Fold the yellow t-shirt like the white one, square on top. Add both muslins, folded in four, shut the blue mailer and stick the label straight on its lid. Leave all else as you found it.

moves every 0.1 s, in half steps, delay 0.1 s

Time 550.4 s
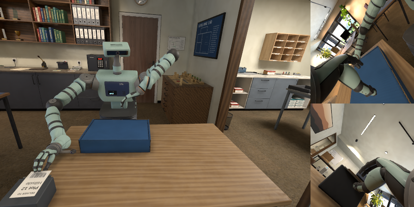C520 R390621368511545411506411456028t513519604i518560605m504560606e343592472 L460591476486599494591515538070t512502604i518419605m504420605e531509528

Rt500505500i500495500m500494500
Rt500504500i500495500m500494499
Rt500504500i500495500m500494500
Rt500504500i500495500m500494500
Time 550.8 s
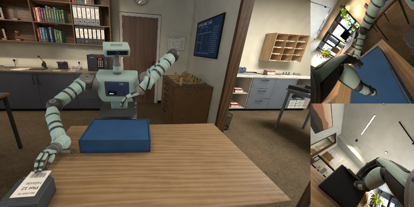C520 R390621368511545411506411456017t513524604i518554605m504553606e343592472 L460591476486599494591515538070t512502604i518419605m504420605e531509528

Rt500504500i500495500m500495500
Rt500504500i500495500m499494500
Rt500504500i500494500m499494500
Rt500504500i500494500
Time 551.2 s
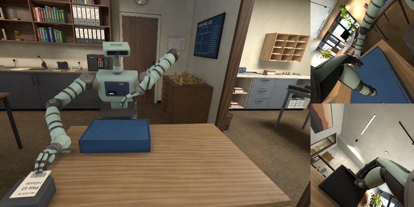C520 R390621368511545411506411456006t513529604i518548606m504546606e343592472 L460591476486599494591515538070t512502604i518419605m504420605e531509528

Rt500505500i500495500m500500499
Rt500503500
Rt500505498i499496498m501495498
Rt501509497i499492497m501493498
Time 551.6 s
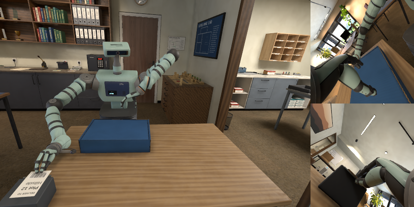C520 R390621368511545411506410456000t513532605i518544606m503545606e343592472 L460591477486599494591515538070t512502604i518419605m504420605e531509528

Rt501513494i499490495m501492497
Ri499491496
hold
hold
R499498504499500498500
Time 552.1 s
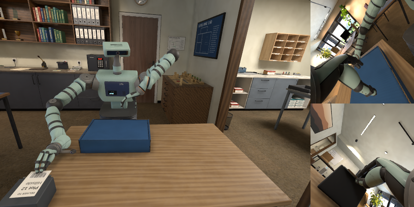C520 R390621368511544411506410456000t513532604i517542605m504543606e343592472 L460591476486599494591515538070t512502604i518419605m504420605e531509528

hold
hold
hold
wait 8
R499496504
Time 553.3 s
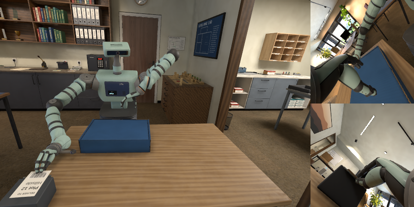C520 R390621368511544411506410457000t513533604i517542605m504543606e343593472 L460591476486599494591515538070t512502604i518419605m504420605e531509528

R500492506
R499490509
R497488511
R498486513
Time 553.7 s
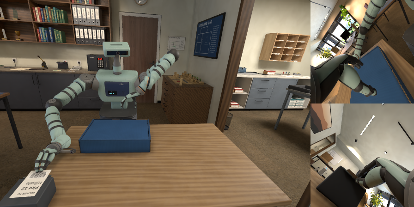C520 R390620368512544411506410457000t513533604i517542605m504543606e342592472 L460591476486599494591515538070t512502604i518419605m504420605e531509528

R499484515e491488499
R499498503e509504497
hold
hold
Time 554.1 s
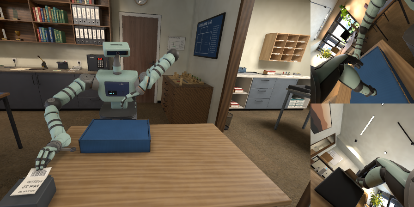C520 R389619370512544411506410457000t513533604i517542605m504542605e341591473 L460591477486599494591515538070t512502604i518419605m504420605e531509528

hold
hold
hold
R500490506i500493497m500496498
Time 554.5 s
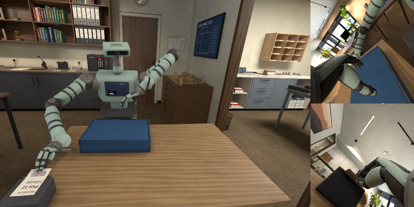C520 R389619369512544411506410457000t513533604i517542605m504542605e341592473 L460591477486599494591515538070t512502604i518419605m504420605e531509528

R499478509
R500466513
R499456517500500500500
R497454518
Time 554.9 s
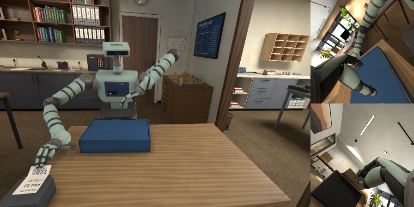C520 R389615371512544411506410456000t513534603i518542605m504542605e338590473 L460591476486599494591515538070t512502604i518419605m504420605e531509528

R499456517503500501500
R501458516
R504460518502500499500e484472501
R506460523502498499500
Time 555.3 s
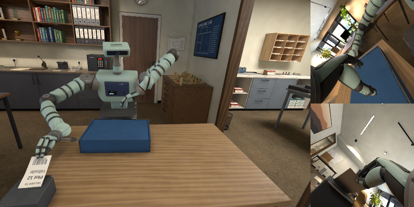C520 R389606374511546412506411455000t513534603i518542605m504542605e333586474 L460591476486599494591515538070t512502604i518419605m504420605e531509528

R506460525503498501500
R505468522503500501500
R503476516
hold
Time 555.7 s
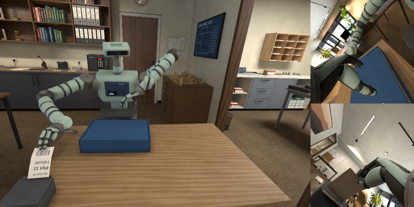C520 R390599379511547413506412453000t513534603i518542605m504542605e329580475 L460591477486599494591515538070t512502604i518419605m504420605e531509528

R501494504
hold
hold
hold
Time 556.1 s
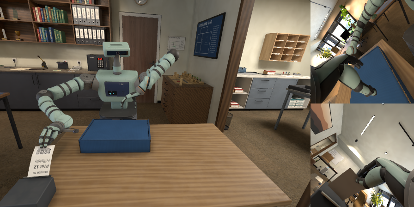C520 R391599379511547413506412453000t513534603i518542605m504542605e328580475 L460591476486599494591515538070t512502604i518419605m504420605e531509528

B493505496
B482512490
B471521483
B462528478
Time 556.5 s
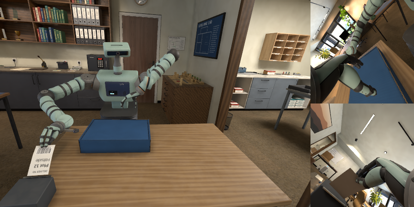C520 R389600384510548413505412452000t513534603i518542605m504542605e329580480 L460592480486599495592515536070t512502604i518419605m504420605e532509530

B455532474
R504496505500500500500 B453533473
B456532474
B461528477
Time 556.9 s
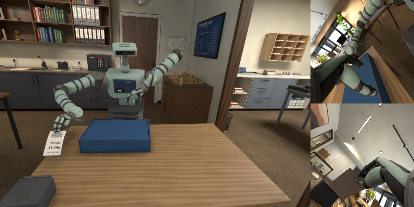C520 R387598410503547412502412453000t513534603i518542605m504542605e333580508 L465591500485599495594516529070t512502604i518419605m504420605e540509542

B470521482
B481513488
B492506495
hold
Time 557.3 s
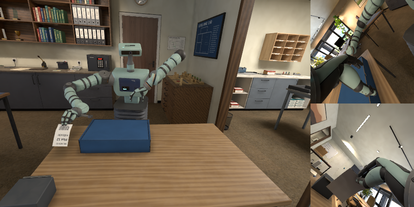C520 R386598424498547412500412453000t513534603i518542605m504542605e338580527 L469591510485599496596516524070t512502604i518419605m504420605e546509549

hold
hold
hold
hold
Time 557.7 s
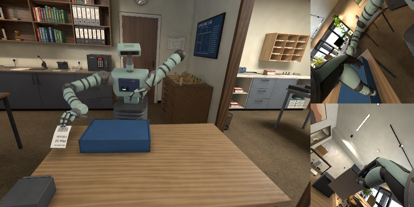C520 R385599423499548412499412452000t513534603i518542605m504542605e338580528 L468591509485599496596515524070t512502604i518419605m504420605e546509550

R501494504
hold
hold
hold
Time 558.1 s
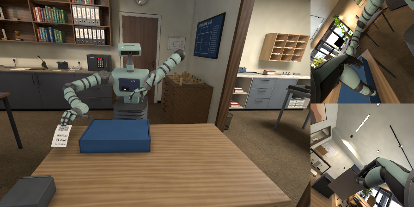C520 R386599423499547412499412453000t513534603i518542605m504542605e338580528 L469591510485599496596515524070t512502604i518419605m504420605e546509550

R506484511 L504494492t500497500i500505500m500504500
R513472519 L508492480497502499500t500491500i500510500m500510500
R521462525 L510492465494502496500t500488500i500513500m500512500e499510484
R527460531 L512492454494502496500t500488500i500513500m500512500e498514480
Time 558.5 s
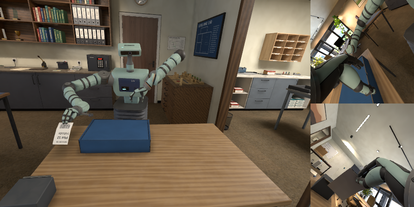C520 R387595426498547412499412453000t513534603i518542605m504542605e337579528 L469590506486599495596515523059t513497605i518426605m504426605e546509550

R530470534 L513492449494502496500t500490500i500506500m500505500e497516478
R535482535500498500500 L511492450494502494500t500496500i500504500m500505500e498518473
R540488537 L508492449494502494500t500497500i500502500e497518472
R543492541498498501500 L509494451494502496500i500503500m500501500e495520472
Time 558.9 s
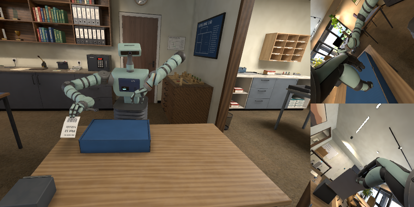C520 R394590433499547412499412453000t513534603i518542605m504542605e336577529 L472589494490599491597511521040t513487605i518435605m504434605e546512546

R545496540 L509496451494504496500t501486497i500510498m500504499e495522472
R547494539500496500500 L508494449494504496500t500498500i500501500m500501500e494522470
R549494541 L506494449494502496500t501488498i500506499m500505499e492522469
R549494541501498502500 L507496451494502496500t500505501i500495501m500499501e489518472
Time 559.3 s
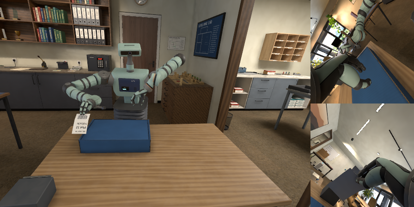C520 R404589442501547412501412453000t513534603i518542605m504542605e338579528 L474589483493599488598509518029t513480604i518441604m504437605e545516540

R552496537501498502500 L507498451494502496500e484516472
R552496536498496501500 L505498452492502496500e482516470
R553496533 L501500451492502496500e480516471
R552496529500498500500 L499500452494502496500
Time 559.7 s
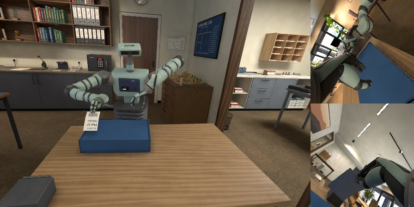C520 R416589450502547412502412453000t513534603i518542605m504542605e343583525 L475589471496599484599506516034t513484604i518437605m504437605e542519534

R553498527501496502500 L496500451494502496500
R552502525499494503500e534512482 L492502450495504497500t500501500
R552502525499494503500e537510484 L490504451495504497500
R554502522501496502500e539514485 L490504451492502496500
